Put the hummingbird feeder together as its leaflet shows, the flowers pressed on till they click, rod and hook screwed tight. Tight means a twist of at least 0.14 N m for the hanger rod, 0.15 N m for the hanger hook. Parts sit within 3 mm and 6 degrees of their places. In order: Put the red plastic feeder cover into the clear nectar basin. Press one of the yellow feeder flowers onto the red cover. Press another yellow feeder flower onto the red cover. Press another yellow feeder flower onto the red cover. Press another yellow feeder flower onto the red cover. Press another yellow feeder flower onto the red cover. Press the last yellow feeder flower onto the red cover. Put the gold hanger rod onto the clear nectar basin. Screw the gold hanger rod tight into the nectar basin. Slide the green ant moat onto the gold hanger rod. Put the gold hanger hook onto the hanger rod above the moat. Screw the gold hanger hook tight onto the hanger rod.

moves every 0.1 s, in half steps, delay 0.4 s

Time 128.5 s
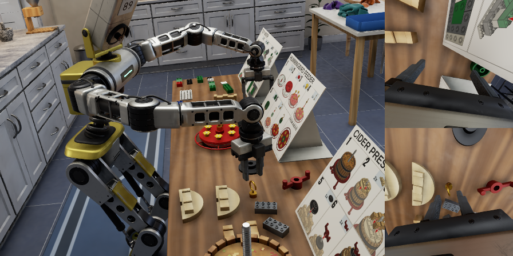C526 R531662489500600500590500544039e459602486 L561667655499600500600501500110e495594676

hold
hold
L500508502
L500518502
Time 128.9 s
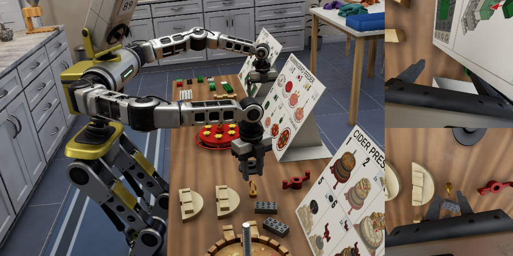C526 R531662489500600500590500544039e459602486 L566669655500600500600500500110e497598671

L500524500
L500520498
L500520500
L500518500
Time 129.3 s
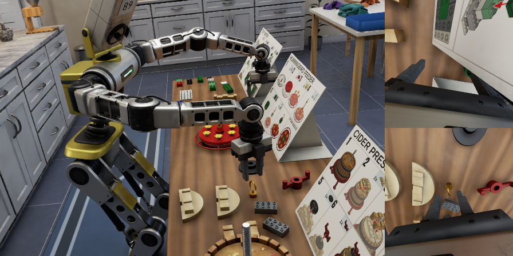C526 R531662489500600500590500544039e459602486 L565670655500600500600500500110e497598671

L500516500
L500512500
L500508500
L500504500
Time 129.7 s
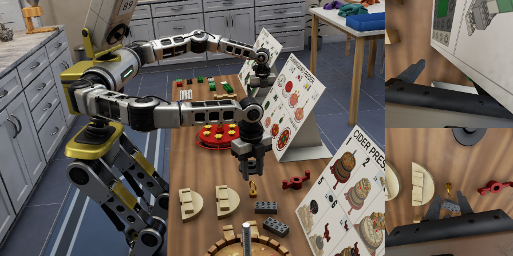C526 R531662489500600500590500544039e459602486 L565675655500600500600500500110e498600670

L500502500
hold
hold
L500500500500500500460
